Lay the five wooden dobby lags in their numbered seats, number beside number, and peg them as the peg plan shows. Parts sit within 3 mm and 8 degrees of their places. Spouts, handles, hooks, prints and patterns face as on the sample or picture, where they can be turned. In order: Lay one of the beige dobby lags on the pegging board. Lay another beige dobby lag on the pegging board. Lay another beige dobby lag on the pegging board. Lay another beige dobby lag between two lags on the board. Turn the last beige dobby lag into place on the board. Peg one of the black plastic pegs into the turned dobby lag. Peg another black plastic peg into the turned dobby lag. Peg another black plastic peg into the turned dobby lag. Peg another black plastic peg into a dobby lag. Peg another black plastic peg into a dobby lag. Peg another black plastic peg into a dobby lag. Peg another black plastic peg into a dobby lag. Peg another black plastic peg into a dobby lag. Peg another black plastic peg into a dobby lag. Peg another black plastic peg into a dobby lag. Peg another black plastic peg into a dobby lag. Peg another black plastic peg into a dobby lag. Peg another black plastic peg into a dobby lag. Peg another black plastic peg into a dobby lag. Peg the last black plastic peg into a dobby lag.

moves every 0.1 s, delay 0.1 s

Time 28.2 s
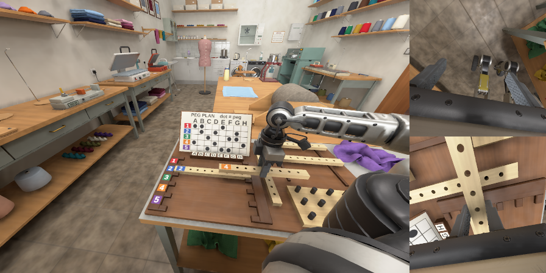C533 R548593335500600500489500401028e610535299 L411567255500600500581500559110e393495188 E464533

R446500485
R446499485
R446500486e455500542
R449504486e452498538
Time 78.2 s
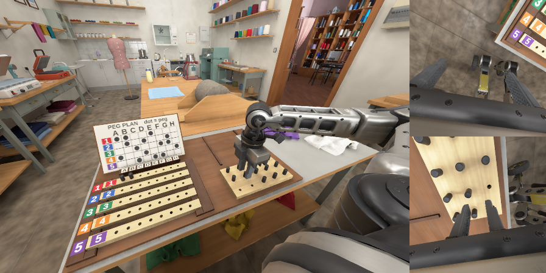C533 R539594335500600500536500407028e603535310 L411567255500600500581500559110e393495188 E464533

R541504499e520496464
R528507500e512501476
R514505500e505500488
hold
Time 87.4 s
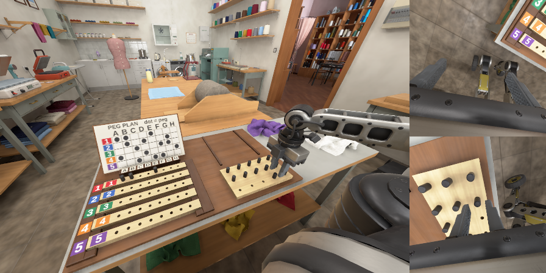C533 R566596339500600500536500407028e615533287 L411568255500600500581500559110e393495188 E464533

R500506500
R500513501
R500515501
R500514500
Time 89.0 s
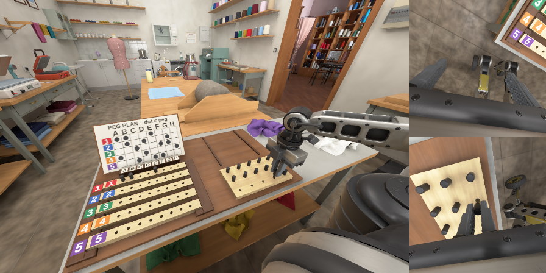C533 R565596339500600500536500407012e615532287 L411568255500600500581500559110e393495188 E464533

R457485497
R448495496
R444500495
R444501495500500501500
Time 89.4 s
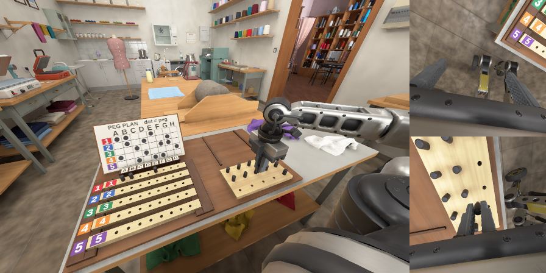C533 R546591337501600500536500407012e610533299 L411568255500600500581500559110e393495188 E464533

R444500495
R445500495
R445500495
R444500495e452504537
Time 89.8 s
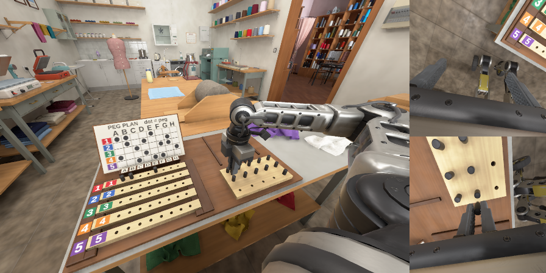C533 R522591335500600500536500407012e595537319 L411568255500600500581500559110e393495188 E464533

R444500495
R444499496
R444500495
R444500495
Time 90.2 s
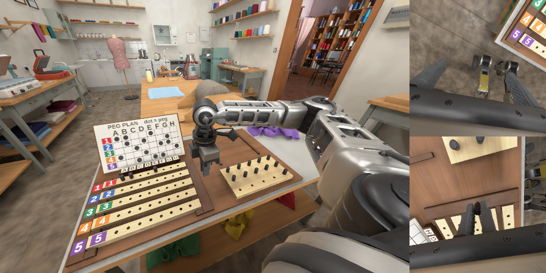C533 R498590333500600500536500407012e573539333 L411567255500600500581500559110e393495188 E464533

R445500495
R445500495
R444500495
R444500495
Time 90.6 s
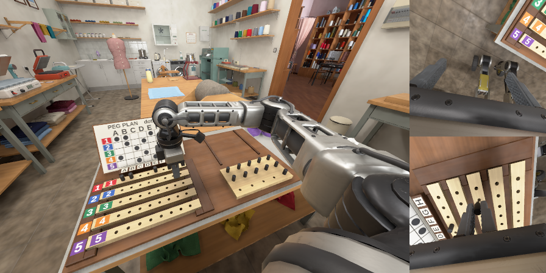C533 R474591331500600500536500407012e548540339 L411567255500600500581500559110e393494188 E464533

R444500496
R445500496
R445500495
R448503496
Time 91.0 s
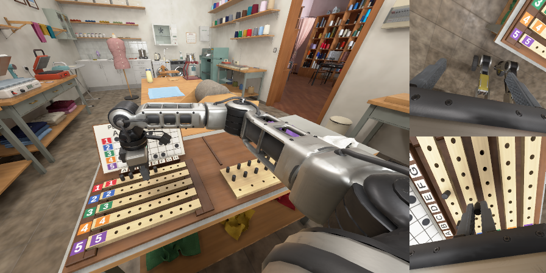C533 R450591329501600500535500407012e524540336 L411567255500600500581500559110e393494188 E464533

R464510498
R482517500
R495513501
R499505500
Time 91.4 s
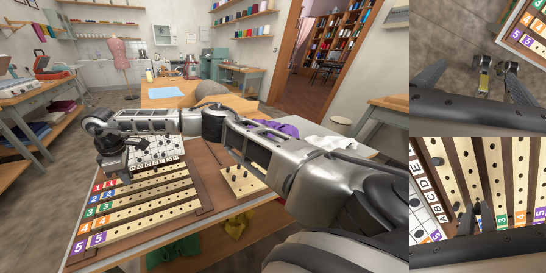C533 R437596328500600500536500407012e509541330 L411567255500600500581500559110e393495188 E464533

hold
hold
R501504501
R502509501
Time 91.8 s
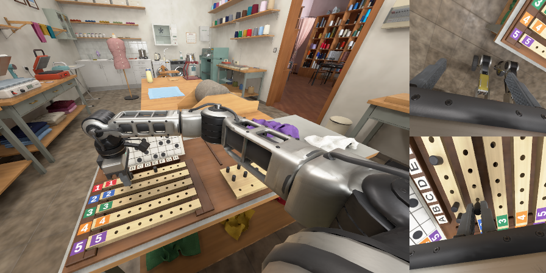C533 R436596328500600500536500407012e509542330 L411567255500600500581500559110e393495188 E464533

R501510501
R500509501
R500509500
R501512500
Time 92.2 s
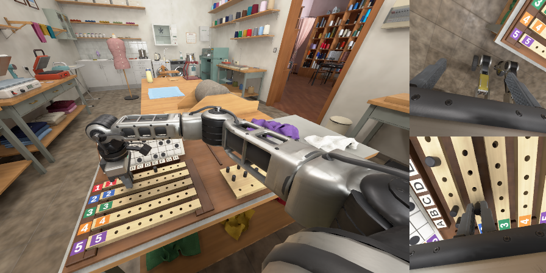C533 R437600328500600500536501407012e509544330 L411567255500600500581500559110e393495188 E464533

R501514500
R501515500
R501512500
hold
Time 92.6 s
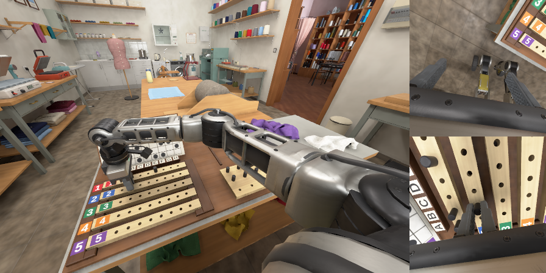C533 R436602328499600501536501407012e509545330 L411567255500600500581500559110e393495188 E464533

hold
R501506500
R501502500499500499516
hold
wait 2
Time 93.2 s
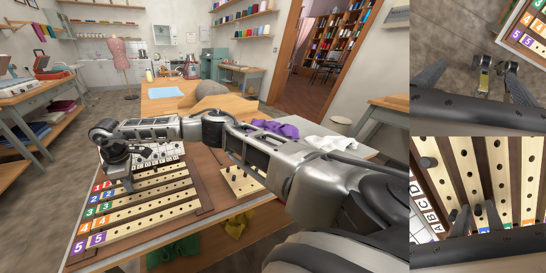C533 R437602328500600500536500407028e509545329 L411567255500600500581500559110e393495188 E464533

R500497500
R500489500
R503480501
R518479502
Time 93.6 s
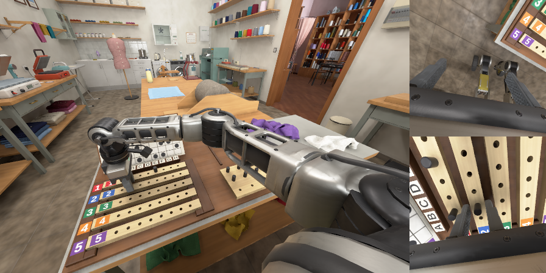C533 R437601328500600500536500407028e509544330 L411567255500600500581500559110e393495188 E464533

R535484504
R547491506
R552497506
R554500506e554496512
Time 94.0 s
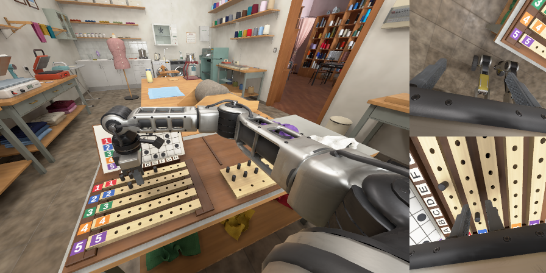C533 R450594330500600500536500407028e522541335 L411567255500600500581500559110e393495188 E464533

R554501506e553498507
R554501505e553499503
R554501505
R554501506
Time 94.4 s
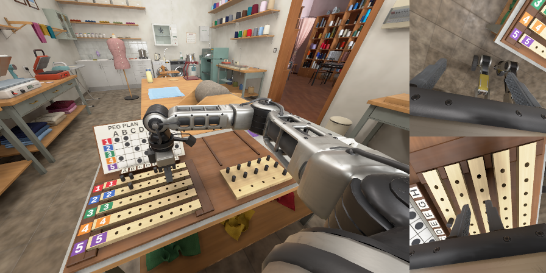C533 R473594332499600500536500407028e545541339 L411568255500600500581500559110e393495188 E464533

R554500506
R554500506
R553500506
R553500506
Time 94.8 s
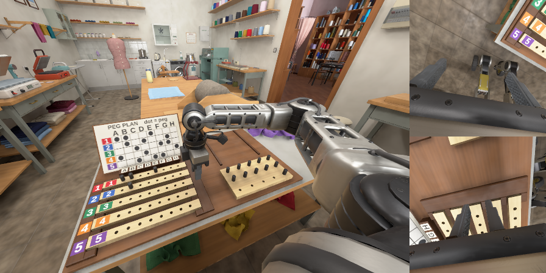C533 R496594334499600500536500407028e569540335 L411568255500600500581500559110e393495188 E464533

R553500506
R553500506
R554501506
R554501506
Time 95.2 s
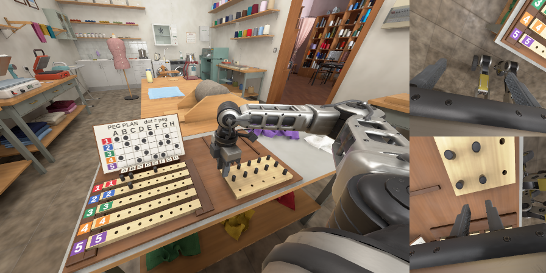C533 R519594337499600500536500407028e590538323 L411568255500600500581500559110e393495188 E464533

R553500506
R553500506
R554500506e528494459
R554500507e523496460
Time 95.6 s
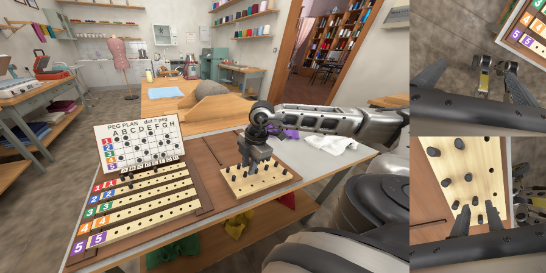C533 R543594340500600499536500407028e606534306 L411568255500600500581500559110e393495188 E464533

R553500506e518497463
R552500506
R550501506
R540504504
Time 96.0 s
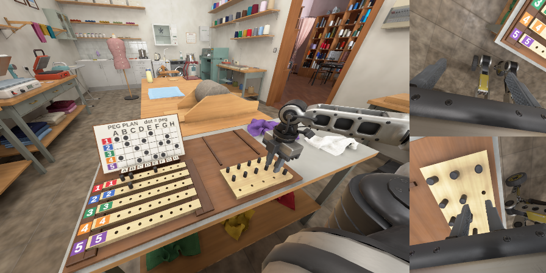C533 R566594342500600499536500407028e614533289 L411568255500600500581500559110e393495188 E464533

R526506503501500499500
R513505502
hold
R500501500500500500500
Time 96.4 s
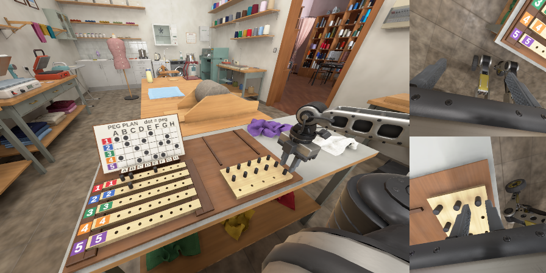C533 R578596344500600500536500407028e616531283 L411568255500600500581500559110e393495188 E464533

R499500500
R499501500
R499506500
R499512499
R500515499
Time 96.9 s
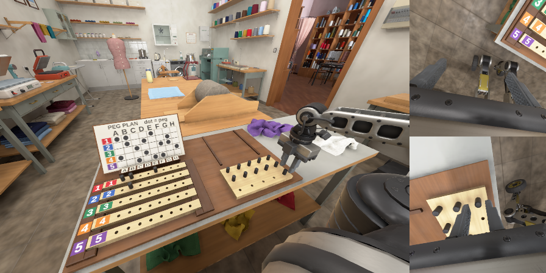C533 R578597344500600500536500407028e616531283 L411568255500600500581500559110e393495188 E464533

R500514500
R500508500
hold
hold
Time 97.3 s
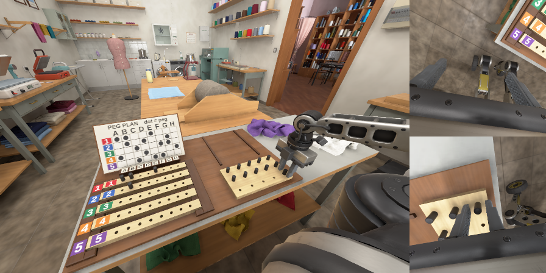C533 R578602343500600500536500407028e616531284 L411568255500600500581500559110e393495188 E464533

R500500500500500500472
hold
hold
hold
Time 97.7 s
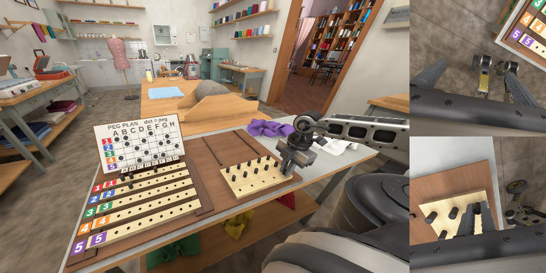C533 R578602343500600500536500407012e616531284 L411568255500600500581500559110e393495188 E464533

R500498500
R500489500
R498479500e501504497
R486474499
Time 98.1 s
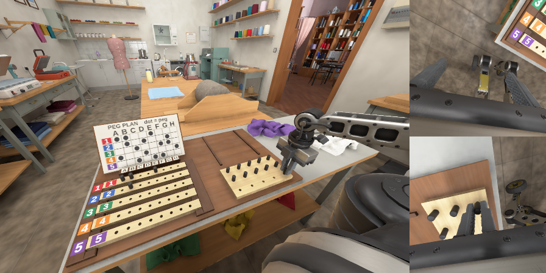C533 R578599343500600500536500407012e616531284 L411568255500600500581500559110e393495188 E464533

R472475498
R458485497
R449495496
R445500495
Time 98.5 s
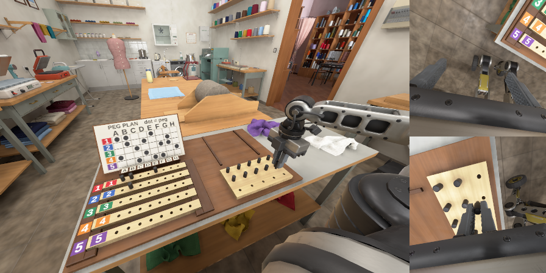C533 R564591342500600500536500407012e615532288 L411568255500600500581500559110e393495188 E464533

R445500496
R445500496
R445500495
R445500495
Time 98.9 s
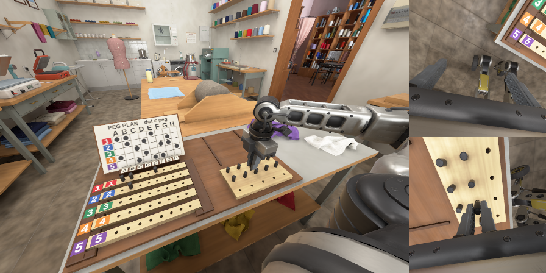C533 R540591340500600500536500407012e606534306 L411568255500600500581500559110e393495188 E464533

R445500496
R445500496
R445500495e453505535
R445500496
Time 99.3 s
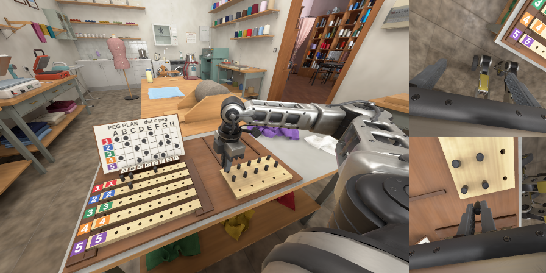C533 R517591338500600500536500407012e590538323 L411568255500600500581500559110e393495188 E464533

R445500496
R445500495
R446500495
R445500496
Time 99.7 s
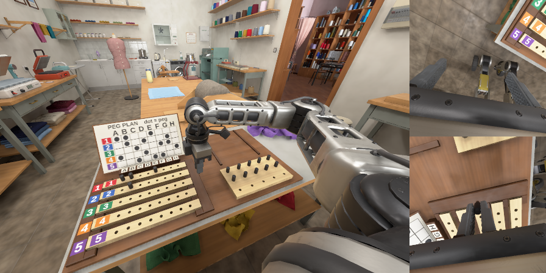C533 R493591336501600500535500407012e567540335 L411567255500600500581500559110e393495188 E464533

R445500496
R445500495e445499503
R445500495e446498499
R446501496e447498495
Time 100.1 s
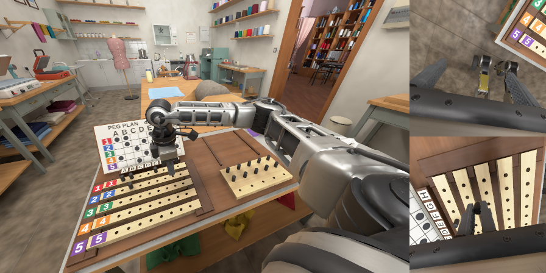C533 R469592334501600500536500407012e543542339 L411568255500600500581500559110e393495188 E464533

R450503496e453499492
R465509497
R483516499
R495513501
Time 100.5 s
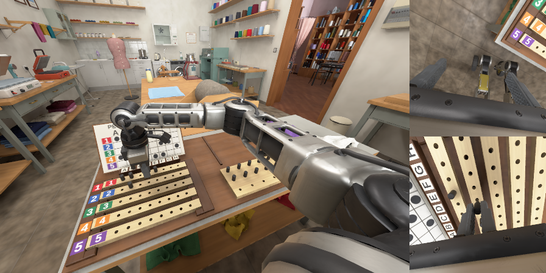C533 R451593333501600500536500407012e524540336 L412567255500600500581500559110e393494188 E464533

R499505501
hold
hold
R500505500499500500500
R500509500
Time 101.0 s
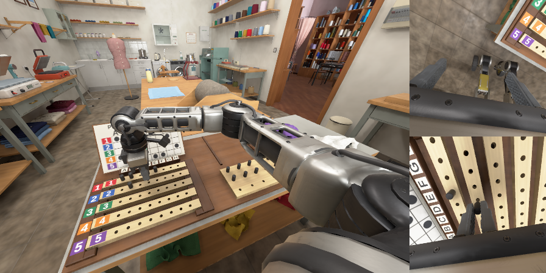C533 R450596333500600501536501407012e522542335 L411567255500600500581500559110e393494188 E464533

R500510500
R500508500
R500509500
R500512500
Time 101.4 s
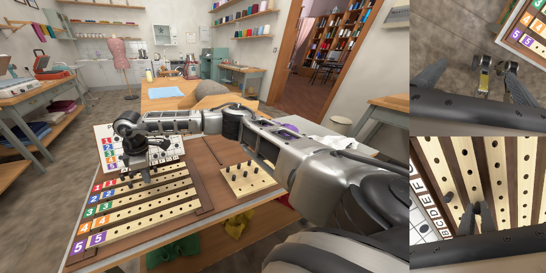C533 R450599333500600500536500407012e522543335 L411567255500600500581500559110e393495188 E464533

R501514500
R501515500
R501513500
hold
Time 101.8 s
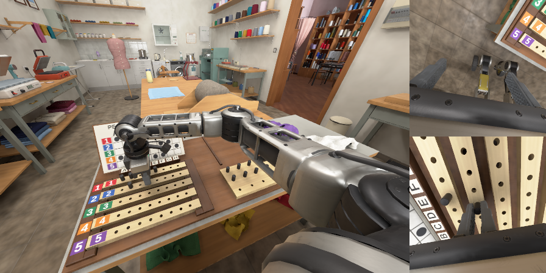C533 R450602333499600500536500407012e522545335 L411567255500600500581500559110e393495188 E464533

hold
R501506500
R501502500500500499516
hold
R500500500
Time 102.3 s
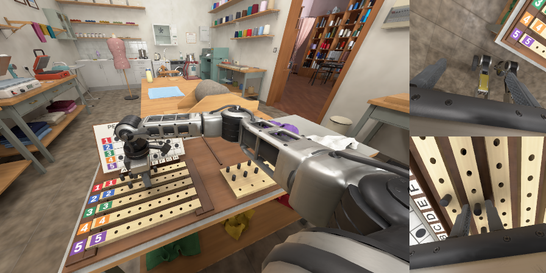C533 R450602333500600500536500407028e522545335 L412567255500600500581500559110e393494188 E464533

hold
R500497500
R500488500
R503479500
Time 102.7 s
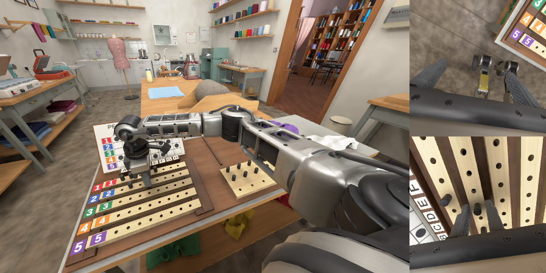C533 R450601333500600500536500407028e522545335 L411567255500600500581500559110e393494188 E464533

R521479501
R540485502
R553492503
R556498502
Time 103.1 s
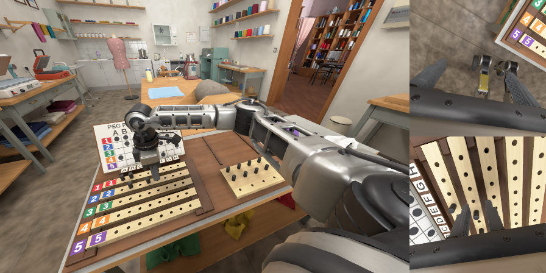C533 R462594334500600500536500407028e531541337 L411567255500600500581500559110e393495188 E464533

R557501501
R557501502
R557500502
R557500502
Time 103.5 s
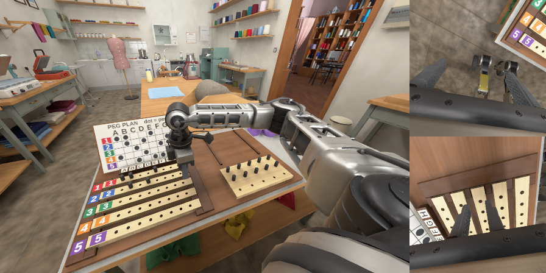C533 R486593334500600500536500407028e555541338 L411567255500600500581500559110e393495188 E464533

R557501502
R557501502
R557501502
R554501502
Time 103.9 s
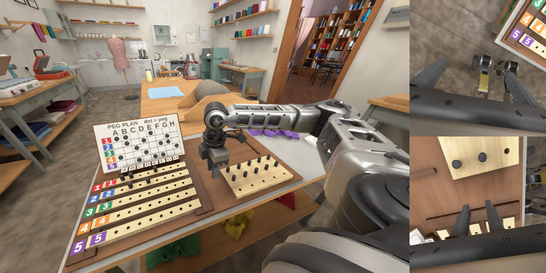C533 R511593335500600500536500407028e580540330 L411567255500600500581500559110e393495188 E464533

R543504502
R529506501
R514505501
hold
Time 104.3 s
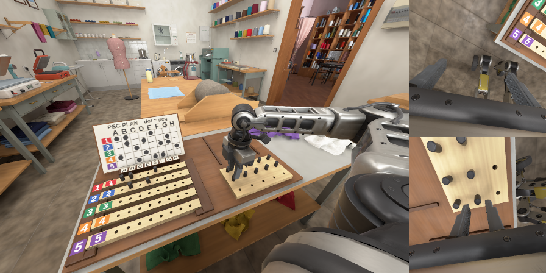C533 R527595336500600500536500407028e596537318 L411567255500600500581500559110e393495188 E464533

R500501500
hold
R500501500
R500506500
R500512500
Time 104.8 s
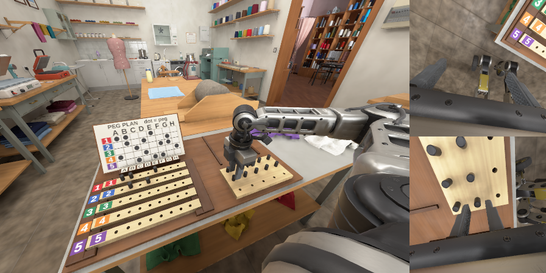C533 R528596336500600500536500407028e597537317 L411567255500600500581500559110e393494188 E464533

R500515500
R500514500
R499509500
R500503500
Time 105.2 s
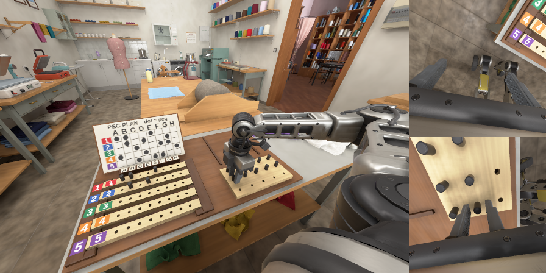C533 R528602336500600500536500407028e597538317 L411567255500600500581500559110e393494188 E464533

hold
R500499500500500500472
hold
hold
hold
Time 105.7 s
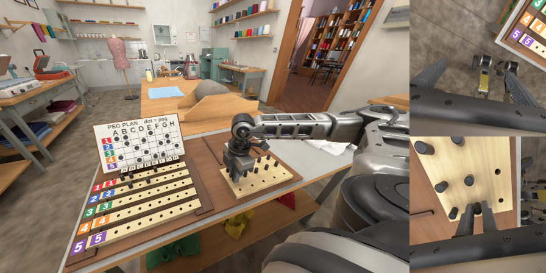C533 R527602336500600500536500407012e596538317 L411567255500600500581500559110e393494188 E464533

R500499500
R500489500
R498479501
R486474502
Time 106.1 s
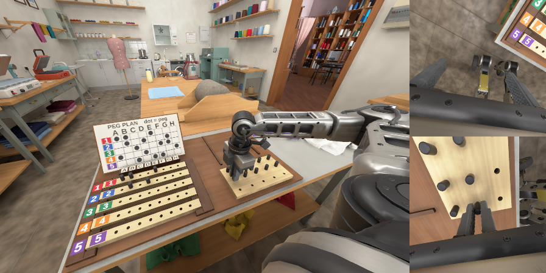C533 R527599336500600500536500407012e597538317 L411567255500600500581500559110e393495188 E464533

R471475503
R458485503500500500500e464501529
R449495504e455502531
R445499505e449503529
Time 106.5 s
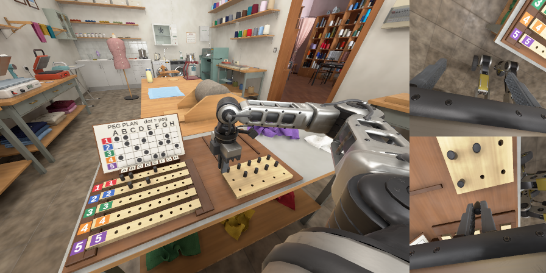C533 R514591337500600500536500407012e587538325 L411567255500600500581500559110e393495188 E464533

R444500505e445502525
R444501504
R445500504
R445500505
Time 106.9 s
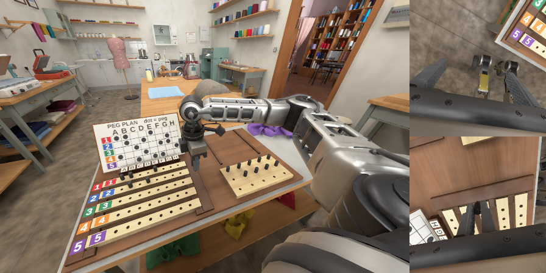C533 R489590339501600500536499407012e564539336 L411567255500600500581500559110e393494188 E464533

R449503505
R465511503
R483517502
R495513501
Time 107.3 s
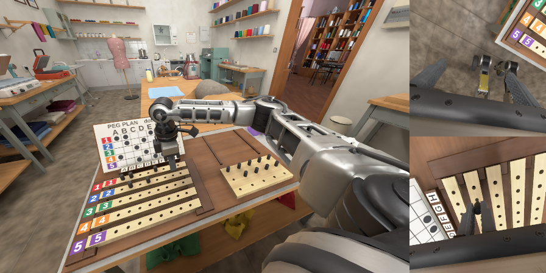C533 R471593341501600500536500407012e544540339 L412567255500600500581500559110e393494188 E464533

R499505500
hold
hold
R500504500
R500509500
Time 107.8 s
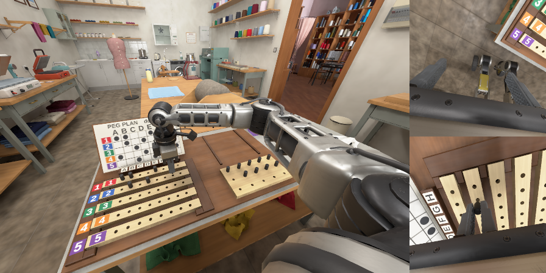C533 R470595341500600500536500407012e543541339 L411567255500600500581500559110e393494188 E464533

R500510500
R500509500
R500509500
R501512500
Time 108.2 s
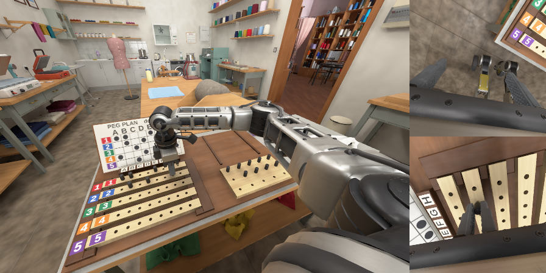C533 R470599341500600500536500407012e543543339 L411567255500600500581500559110e393494188 E464533

R501514500
R501515500
hold
R501510500
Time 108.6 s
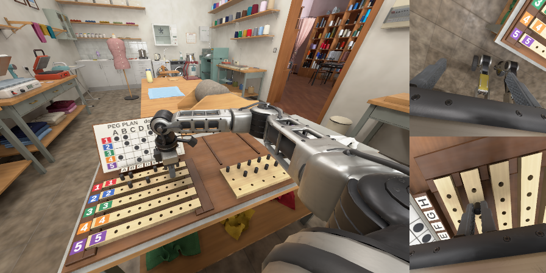C533 R470601341499600500536501407012e542544339 L411567255500600500581500559110e393494188 E464533

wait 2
R501506500
R501503500499500499516
R501502500
R500499500500500500500
